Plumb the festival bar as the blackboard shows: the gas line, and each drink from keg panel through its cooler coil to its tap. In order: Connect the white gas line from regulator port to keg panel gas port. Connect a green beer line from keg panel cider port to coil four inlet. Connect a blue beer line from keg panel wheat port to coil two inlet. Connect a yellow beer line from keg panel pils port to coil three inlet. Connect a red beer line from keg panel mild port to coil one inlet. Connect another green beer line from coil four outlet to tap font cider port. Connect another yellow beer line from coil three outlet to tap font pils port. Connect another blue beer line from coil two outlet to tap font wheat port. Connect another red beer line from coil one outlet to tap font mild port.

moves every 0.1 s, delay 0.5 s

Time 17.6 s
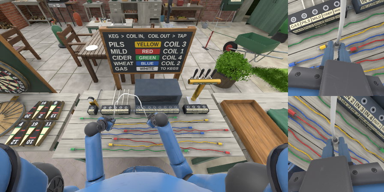C550 R508676336478587543568482571015e556656246 L443675337516576562589515458015e454655227 E500550

R446491512507506511500 L470492511505495494500
R447491513508506512500 L471492512504495495500
R454492514507506512500 L475493513504495495500
R462493515506506511500 L479494513504496495500
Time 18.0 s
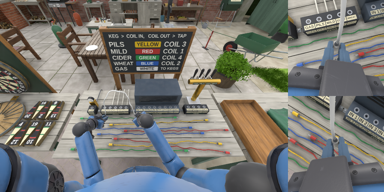C550 R484672340470579553576487563015e549656253 L430671340518570569593510465015e455656233 E500550

R474495513506505509500 L486496511504497496500
R486497510504503506500 L493498508503497497500
R495499505502501503500 L498499504
L500499501
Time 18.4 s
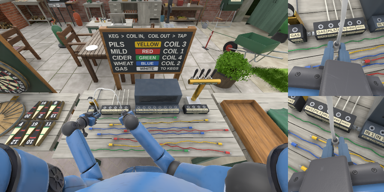C550 R462668345463568563584495554015e541653258 L418668345519564575596503472015e451656241 E500550

R501499500
hold
hold
B500503500
